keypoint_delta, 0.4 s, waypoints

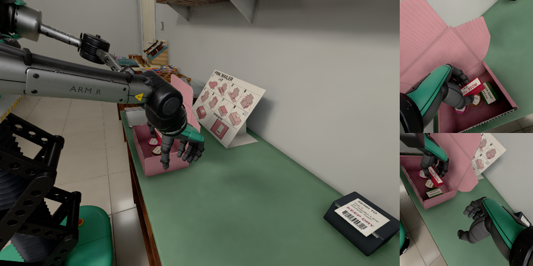R -38 290 376, -14 99 2, 56 7 83, 43, tips 15 18 125, 21 76 125, 4 76 125, -12 77 122, -27 78 109. L -109 340 581, -1 100 -1, -89 -1 -45, 27, tips 15 -24 124, 21 -66 125, 4 -66 125, -12 -65 122, -27 -62 109. Base. Camera 457, 5 49 87, 100 -9 0

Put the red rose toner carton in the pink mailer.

R500500500503500503498500496t500500500i500500500r500499500l500499500 L500549501514500506487500493t499482495i499510497m500505499r500503499l500500500 B500500500
